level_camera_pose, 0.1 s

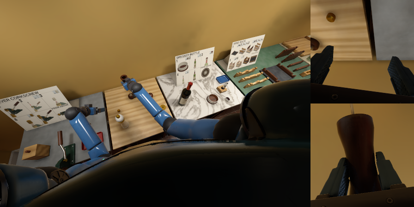R -240 657 548, -54 50 68, -78 0 -63, 46. L -445 719 327, 0 87 50, -100 0 0, 94. Base. Camera 897, 0 88 47, 100 0 0
R440664387446550568422500437046 L389680332500587550400500500094 B500500500

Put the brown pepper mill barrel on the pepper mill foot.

R440676387446550568422500437037
